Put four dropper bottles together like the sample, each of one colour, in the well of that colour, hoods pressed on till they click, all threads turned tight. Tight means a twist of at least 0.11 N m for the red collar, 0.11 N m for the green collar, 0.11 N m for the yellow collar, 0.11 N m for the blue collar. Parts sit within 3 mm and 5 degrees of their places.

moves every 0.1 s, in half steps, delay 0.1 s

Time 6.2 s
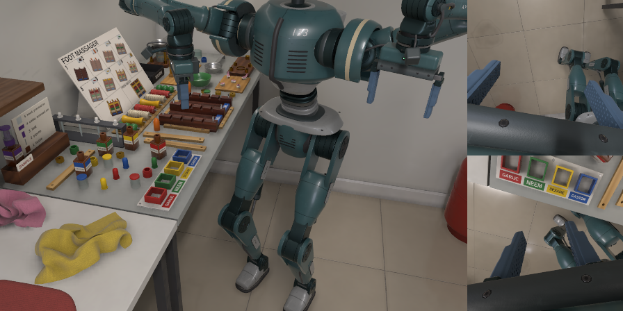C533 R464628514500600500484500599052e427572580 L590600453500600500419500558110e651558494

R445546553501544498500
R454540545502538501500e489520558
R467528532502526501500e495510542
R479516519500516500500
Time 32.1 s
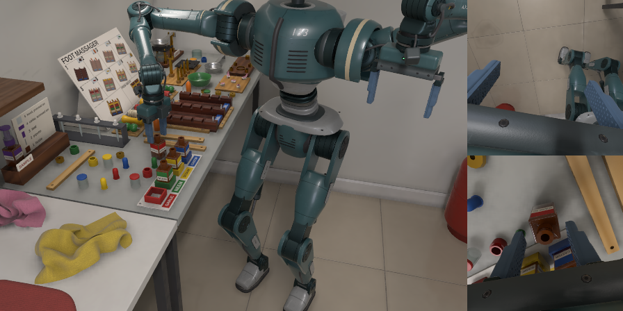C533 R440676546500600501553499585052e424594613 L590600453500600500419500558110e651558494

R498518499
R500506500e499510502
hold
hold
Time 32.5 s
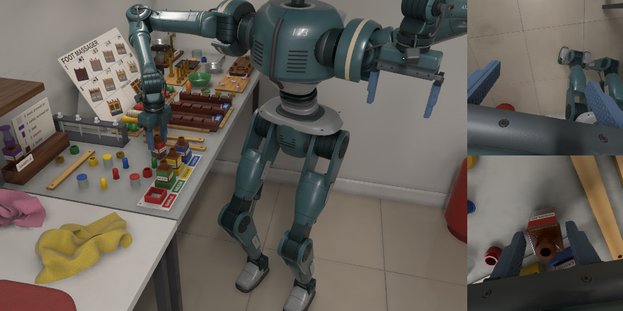C533 R440680546500600501553499584052e424595613 L590600453500600500419500558110e651558494

R500500500500500500478
hold
R500500500
hold
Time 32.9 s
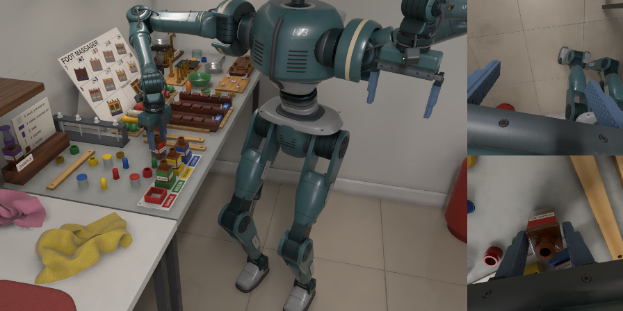C533 R440680546500600501553499584038e424595613 L590600453500600500419500558110e651558494

hold
hold
R500496500
R500486500500500500490
R500470500
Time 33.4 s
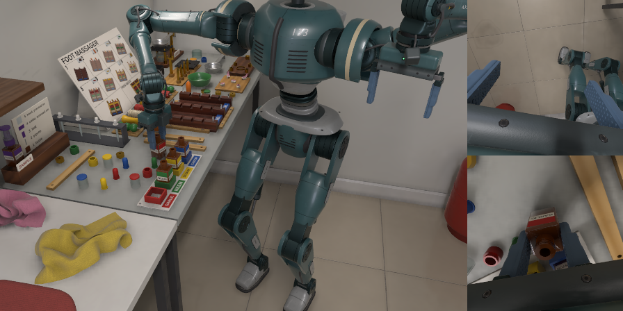C533 R440679546500600501553499584037e424595613 L590600453500600500419500558110e651558494

R500444500
R500420497
R502410491500498500500
R503416480500494500500
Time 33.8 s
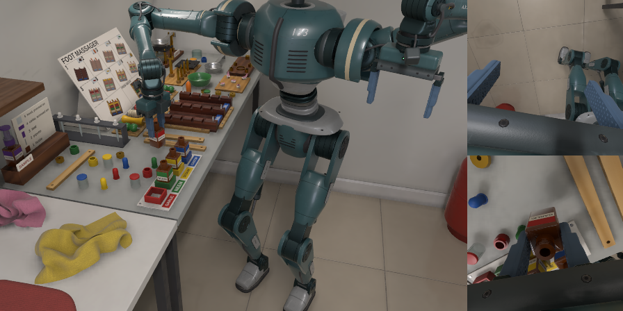C533 R440664546500600500553500585037e425592617 L590600453500600500419500558110e651558494

R504434450500490500500
R507454418500488500500e485464413
R510474398502488501500e486464389
R512488389500488500500e494476383
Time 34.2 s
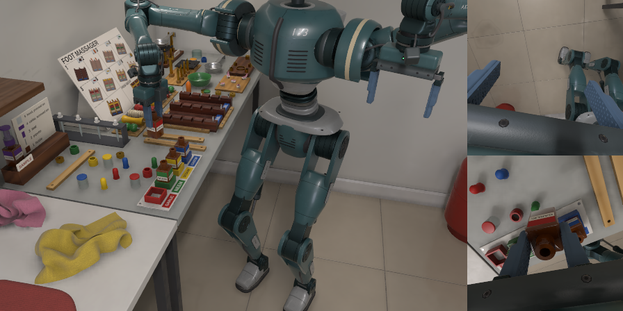C533 R442653530499600501546499589037e423586601 L590600453500600500419500558110e651558494

R512498389500488500500e503486384
R510500388498488499500e511492391
R510504388498486499500
R511510391499486502500
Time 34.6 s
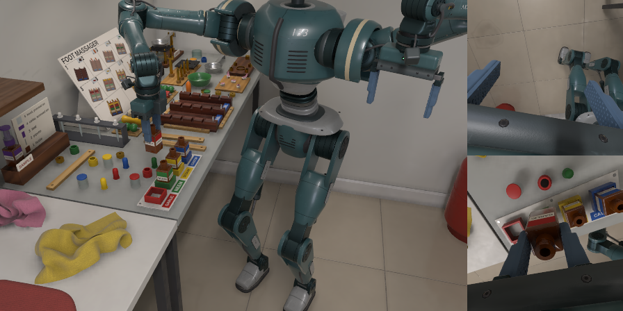C533 R445653506500600502537498593037e425584576 L590600453500600500419500558110e651558494

R509526399499488502500
R506542415499488502500
R504562447497490500500
R500572477497492500500
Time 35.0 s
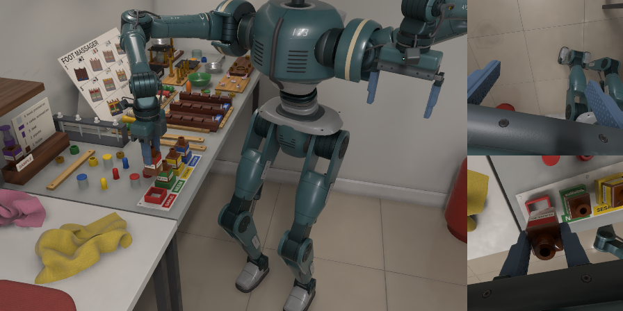C533 R447662488500600501529499596037e431589559 L590600453500600500419500558110e651558494

R498560496500492500500
R499540502
R499520502
R499506502
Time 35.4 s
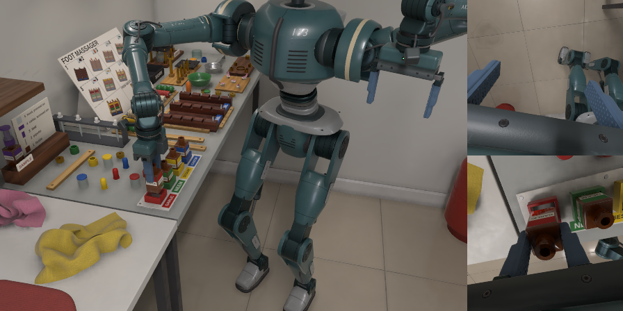C533 R447671488500600501525499597037e432594557 L590600453500600500419500558110e651558494

hold
hold
R500504500
R499512502
R499528502
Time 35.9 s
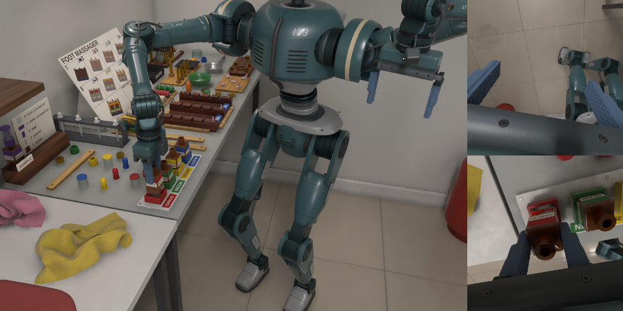C533 R446672488500600501526499597037e432595557 L590600453500600500419500558110e651558494

R498542499
R500534500
R500518500
hold
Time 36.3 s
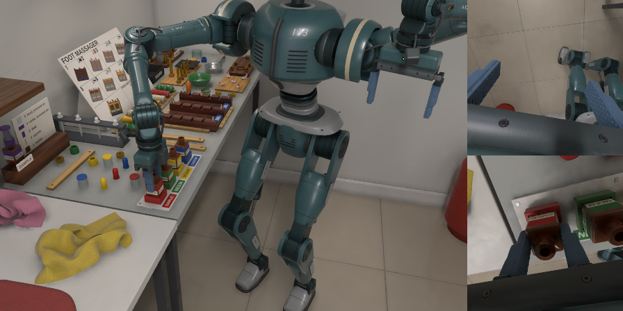C533 R446679488500600501526499597037e432598556 L590600453500600500419500558110e651558494

hold
hold
R500500500500498500510
hold
hold
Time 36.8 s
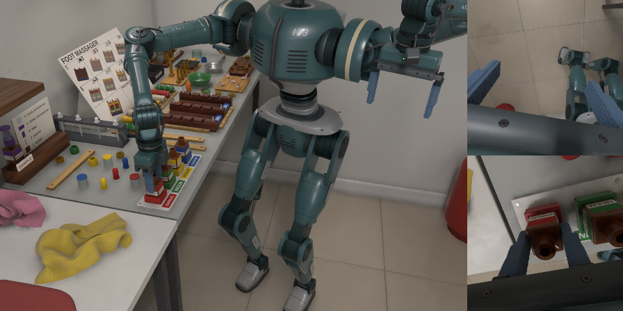C533 R446679488500600501525499597047e432598556 L590600453500600500419500558110e651558494

hold
R500494500
R500482500e499484502
R497462503
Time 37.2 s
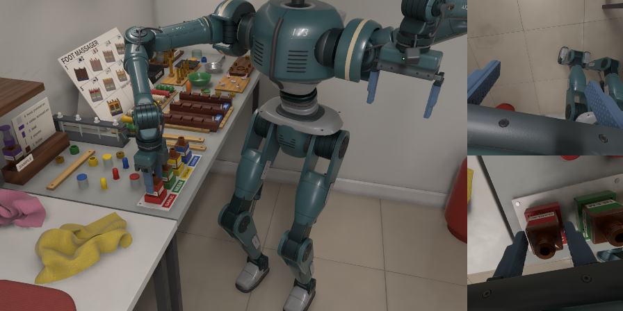C533 R446677488499600501525499597047e432597556 L590600453500600500419500558110e651558494

R492442509500502500500
R477438525500504500500
R454450551500506500500
R438468571500508500478
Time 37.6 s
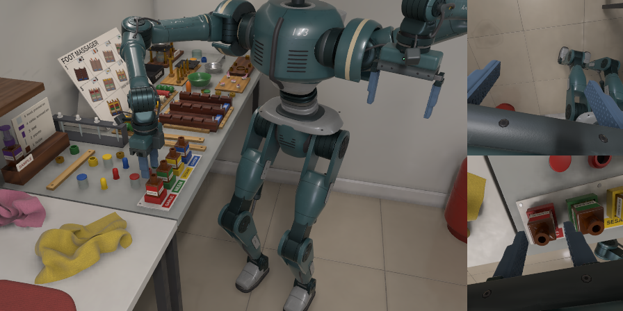C533 R441666493499600501527499596047e428591564 L590600453500600500419500558110e651558494

R431484580500510500500
R429494582500510500500
R428500583500508500500e484494584
R427502582501508498500
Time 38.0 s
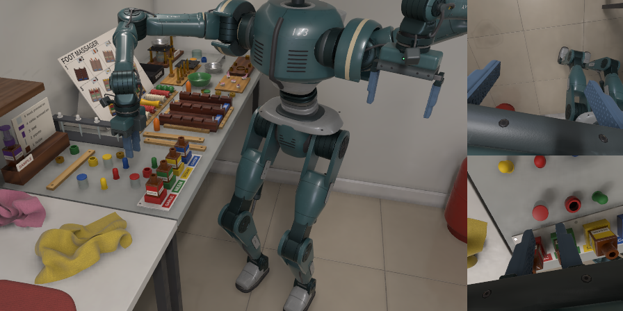C533 R426663511499600500534500594025e423589583 L590600453500600500419500558110e651558494

R427502582501508498500
R428502583502510501500
R427502585502510501500
R427502582500510500500
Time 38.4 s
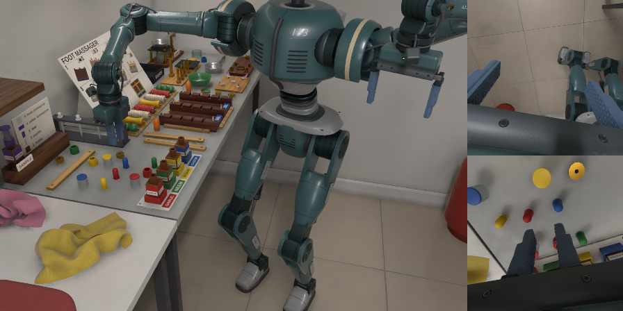C533 R410664529500600501540499592025e422591600 L590600453500600500419500558110e651558494

R427502582500508500500
R428502583502508501500
R428502583502510501500
R428502583500510500500
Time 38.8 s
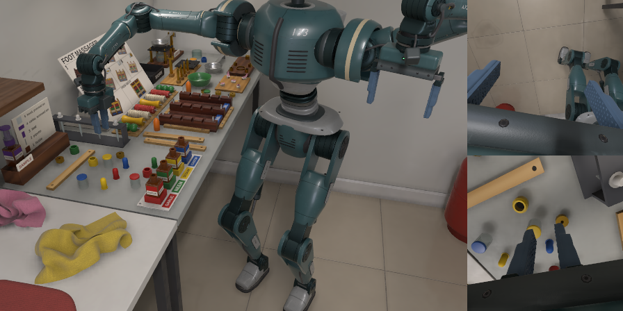C533 R394664547500600501546499589025e424593613 L590600453500600500419500558110e651558494

R427500582500508500500e511500534
R427500582500508500500
R427500582502510501500
R431502580502510501500
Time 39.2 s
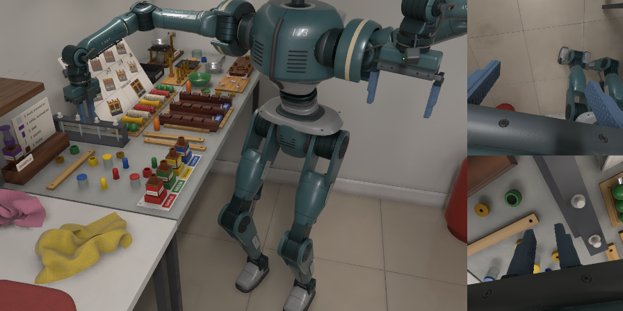C533 R378664564500600501552499585025e426594620 L590600453500600500419500558110e651558494

R437502572500508500500
R449502557500506500500
R466500539
R481500521500502503500
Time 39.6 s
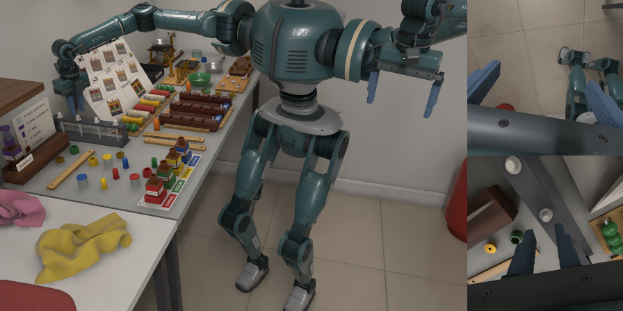C533 R367665577501600501556499583025e426595620 L590600453500600500419500558110e651558494

hold
hold
hold
R500500500
R500502500
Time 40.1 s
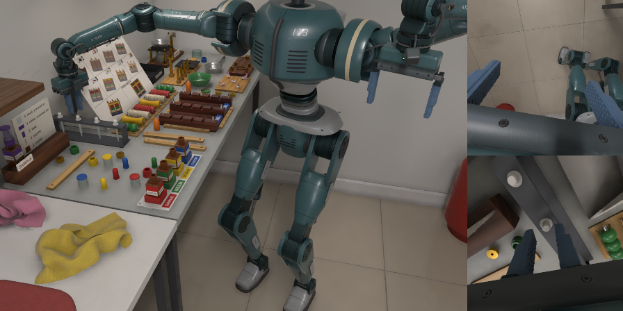C533 R366665578500600501557500582025e426595621 L590600453500600500419500558110e651558494

R500512500
R502524501
R502526501
R500522500
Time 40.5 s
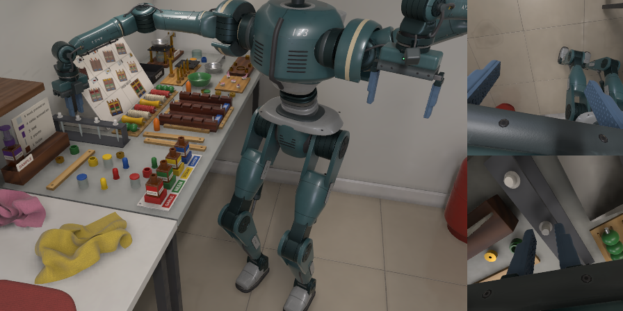C533 R366669578500600501557499582025e426595620 L590600453500600500419500558110e651558494

R500516500
R500512500
hold
hold
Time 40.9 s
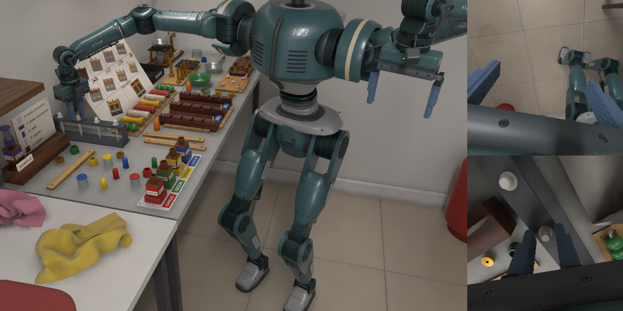C533 R366671578500600501557500583025e426596619 L590600453500600500419500558110e651558494

R500500500500500500484
hold
hold
hold
R500498500
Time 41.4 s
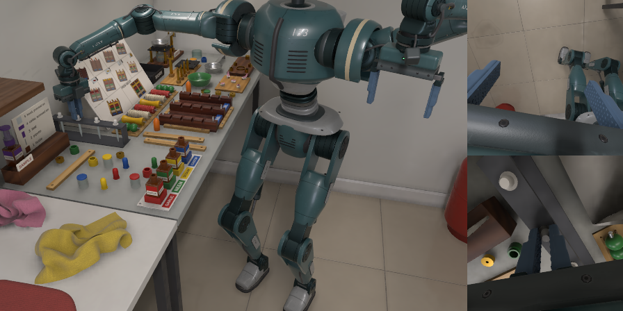C533 R366671578500600501557500583011e426596619 L590600453500600500419500558110e651558494

R500486500
R500470500500500500497
R500442500
R502418501
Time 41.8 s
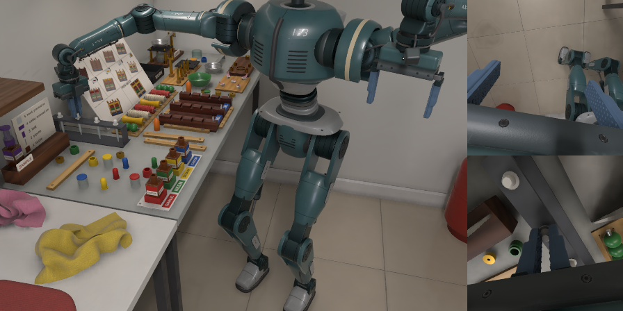C533 R366667578500600501557499582011e426595621 L590600453500600500419500558110e651558494

R503402500
R507402498e505474507
R527418483e504478508
R550440466
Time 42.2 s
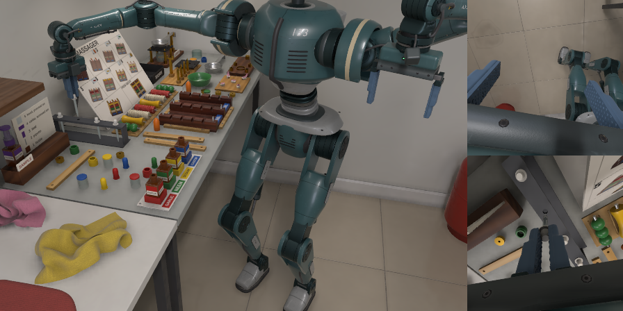C533 R367646578499600501557500582011e427590623 L590600453500600500419500558110e651558494

R576466453
R589484443
R594498440
R596504438
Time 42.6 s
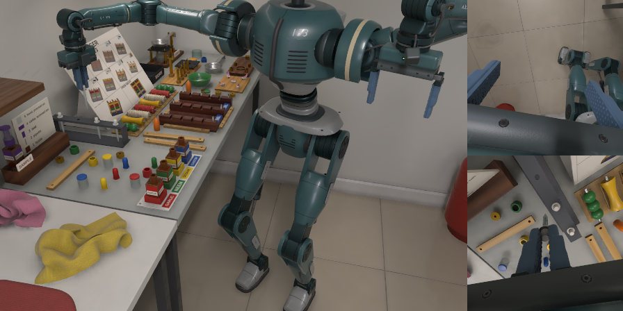C533 R384639567499600501556500583011e429591627 L590600453500600500419500558110e651558494

R596506438
R597508437
R598508438
R598506438
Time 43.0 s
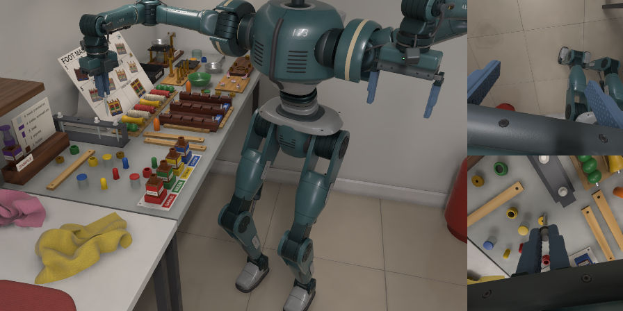C533 R405641554499600501557500582011e428591624 L590600453500600500419500558110e651558494

R596506438e487480462
R596506438
R596506438
R597506439
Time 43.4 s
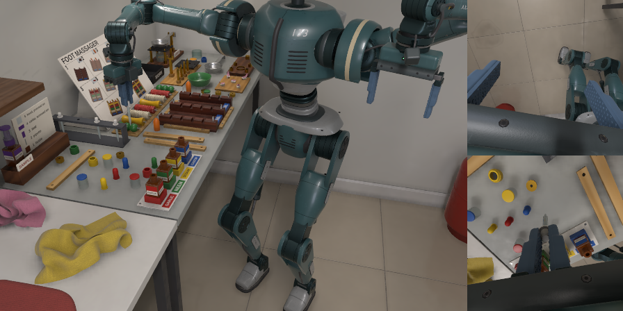C533 R426642541499600501556500583011e425586614 L590600453500600500419500558110e651559494

R594506440
R594508440
R588512445e497478418
R576518453
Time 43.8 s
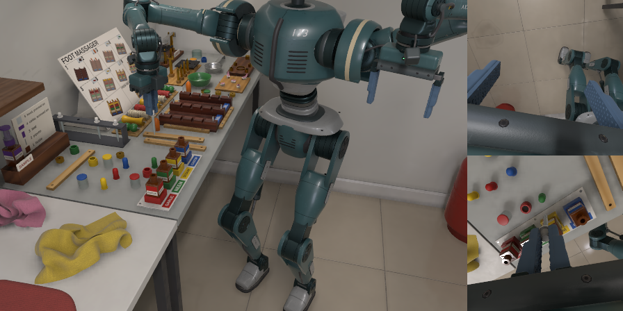C533 R446643528499600501556500583011e423582596 L590600453500600500419500558110e651558494

R548524469
R522526485
R507516495
hold
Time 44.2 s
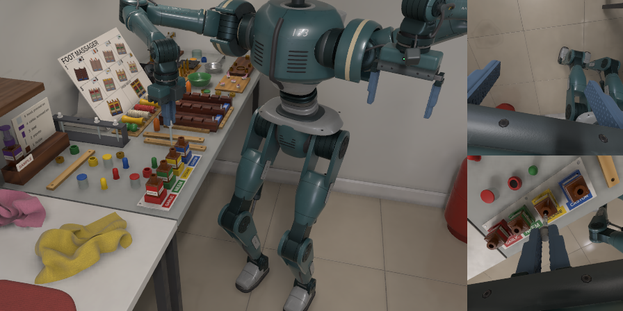C533 R455648523499600501557500582011e423582589 L590600453500600500419500558110e651558494

hold
R497504500
R497512500
R498530499
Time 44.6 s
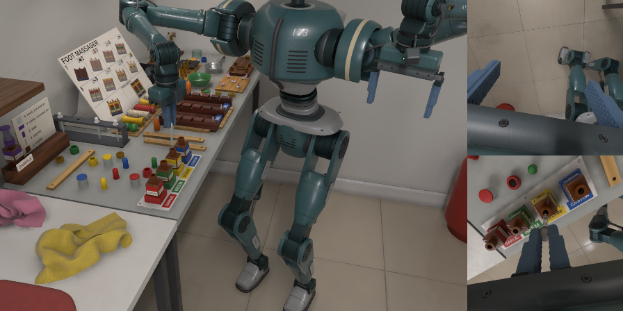C533 R455650523499600501556500583011e423583589 L590600453500600500419500558110e651558494

R500544500
R500552500
R500552500
R500552500
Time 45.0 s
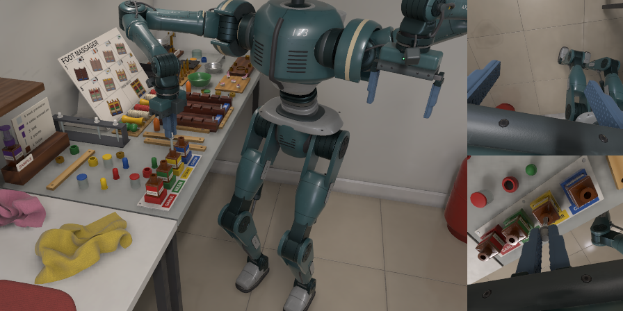C533 R455660523499600501556500583011e423587587 L590600453500600500419500558110e651558494

R500548500
R500534500e499508494
R500516500
R498504499
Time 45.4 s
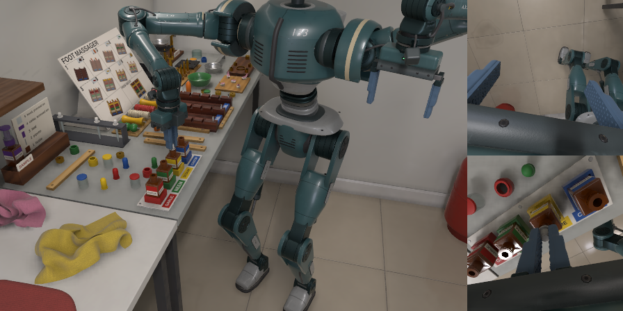C533 R455667523499600501556500583011e422590585 L590600453500600500419500558110e651558494

hold
hold
R500500500500500500513
hold
hold
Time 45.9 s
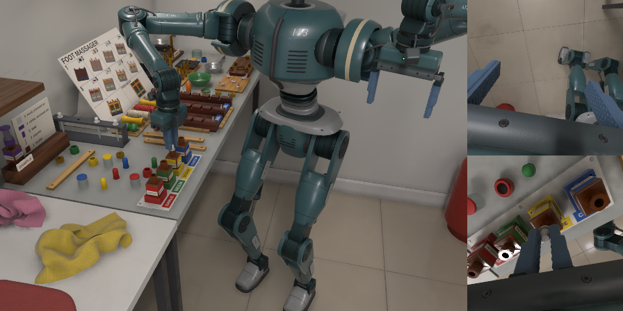C533 R455668522499600501556500583023e422590585 L590600453500600500419500558110e651558494

hold
R500498500
R497490503
R491480508
R470474522
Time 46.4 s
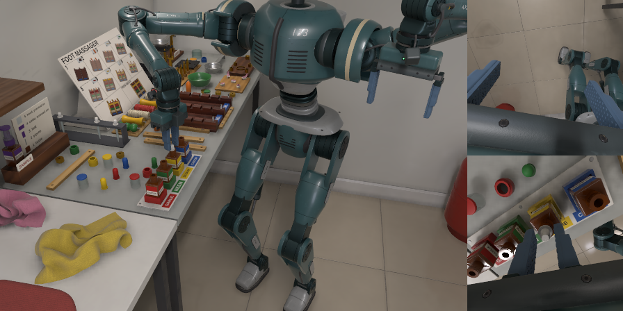C533 R455666523499600501556500583024e422589587 L590600453500600500419500558110e651558494

R450476537500500500503
R432486550
R420496559
R416502561
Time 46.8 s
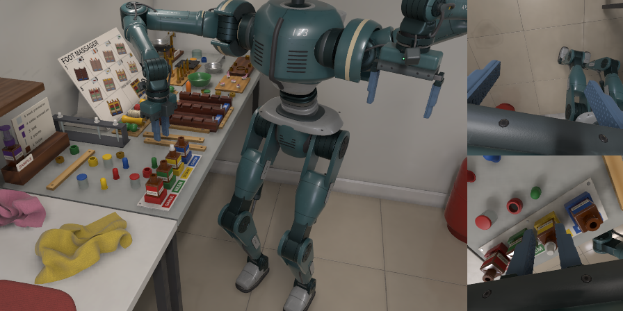C533 R443662531499600501557500583027e422590603 L590600453500600500419500558110e651558494

R416504561
R416504561e516508569
R416504561500500500500e518506563
R416504561e519508556
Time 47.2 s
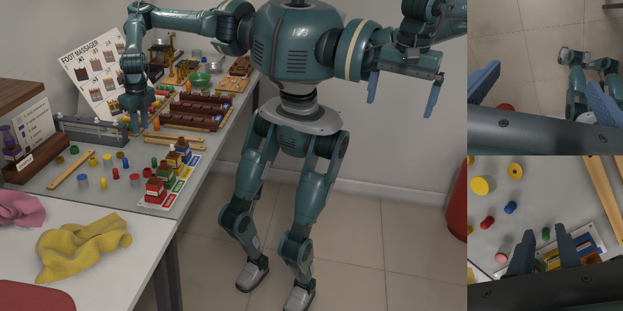C533 R424663544500600501556500583027e426592619 L590600453500600500419500558110e651558494

R416504561
R416502561
R416504563
R416504561
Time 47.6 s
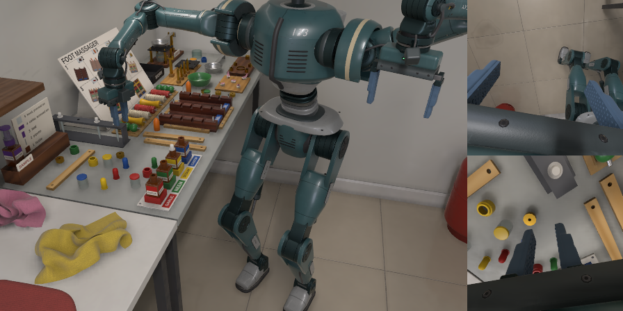C533 R406664558500600500557500583027e429595628 L590600453500600500419500558110e651558494

R417502559
R425502555
R436504548
R452502534
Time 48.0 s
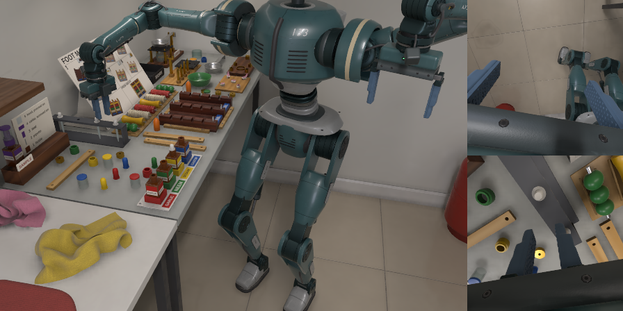C533 R389664570500600501556499583027e430595631 L590600453500600500419500558110e651558494

R471500520
R487500510
hold
hold
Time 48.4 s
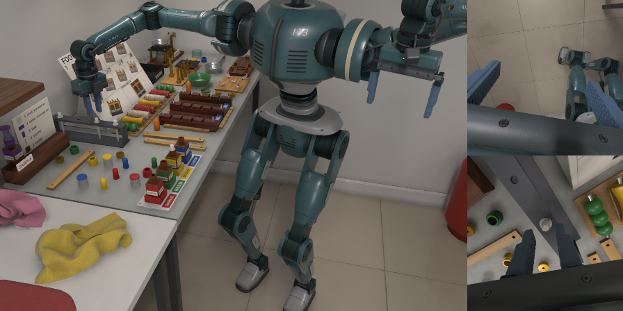C533 R384664574500600501556500583027e430596630 L590600453500600500419500558110e651558494

hold
R501514498
R501526498
R500528500
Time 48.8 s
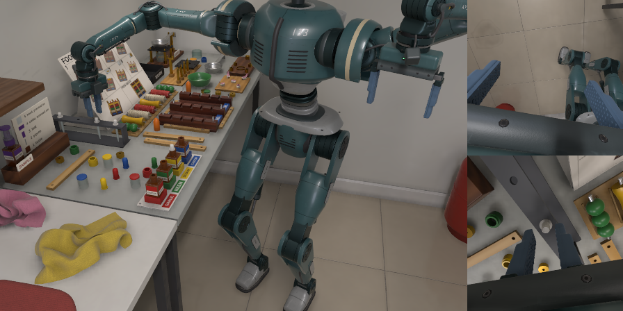C533 R384667574500600501556499583027e430596630 L590600453500600500419500558110e651558494

R500522500
R501516498
R501510498
hold
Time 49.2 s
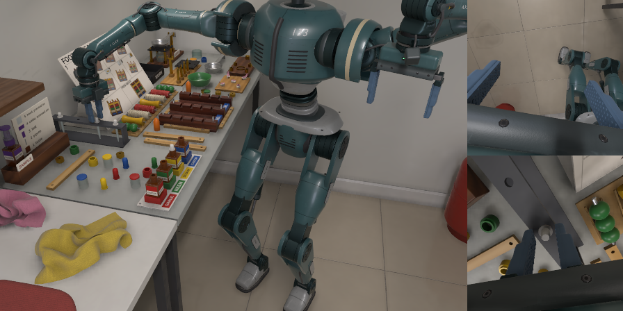C533 R384671574500600501557499583027e430596629 L590600453500600500419500558110e651558494

hold
R500500500500500500482
hold
hold
